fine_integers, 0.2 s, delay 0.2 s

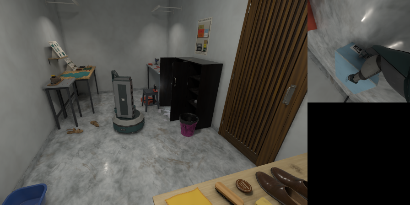R 705 278 107, 84 53 12, 22 -12 -97, 78, tips 17 13 126, 21 98 122, 4 113 116. Base. Camera -2070 -864 1460, 90 17 -41, 19 -98 0
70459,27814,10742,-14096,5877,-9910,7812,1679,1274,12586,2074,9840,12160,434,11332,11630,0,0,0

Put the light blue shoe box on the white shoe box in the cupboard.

70622,27808,10892,-13978,6077,-9913,9600,1425,-2347,11681,2073,11689,11728,398,11980,11962,0,0,5
